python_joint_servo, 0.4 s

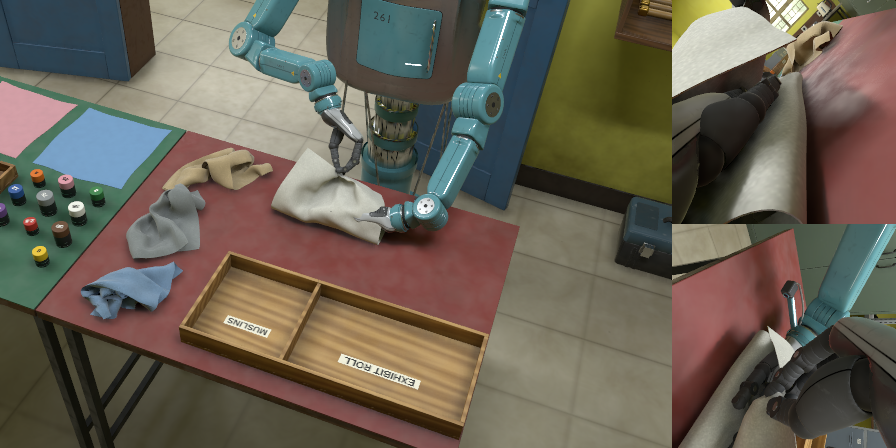R joints 29 29 -50 118 27 -57 -39, 448 -43 864, 60 -4 -80, 6 100 0, 0, tips 14 46 122, 22 57 125, 5 51 122. L joints 49 1 -36 22 103 -60 -109, 523 10 733, 6 -45 -89, -13 88 -45, 30, tips 56 -104 74, 27 -144 97, 5 -153 102. Torso joints 322. Base. Camera 1761 282 2025, -69 -17 -70, -29 95 6
right.servo_j([0.498, 0.499, -0.876, 2.051, 0.469, -1.001, -0.685])
right.gripper.move(0.000)
right.move_thumb(0.014, 0.046, 0.122)
right.move_index(0.022, 0.057, 0.125)
right.move_middle(0.005, 0.051, 0.122)
left.servo_j([0.861, 0.026, -0.633, 0.386, 1.796, -1.055, -1.907])
left.gripper.move(0.030)
left.move_thumb(0.056, -0.104, 0.074)
left.move_index(0.027, -0.144, 0.097)
left.move_middle(0.005, -0.153, 0.102)
torso.move(0.322)
base.move(0.000, 0.000, 0.000)

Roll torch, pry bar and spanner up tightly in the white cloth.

right.servo_j([0.393, 0.500, -0.904, 2.010, 0.310, -0.855, -0.699])
right.move_thumb(0.017, 0.058, 0.116)
right.move_index(0.020, 0.044, 0.120)
right.move_middle(0.005, 0.050, 0.122)
left.servo_j([0.862, 0.026, -0.634, 0.386, 1.794, -1.054, -1.906])
left.gripper.move(0.029)
left.move_middle(0.005, -0.151, 0.103)
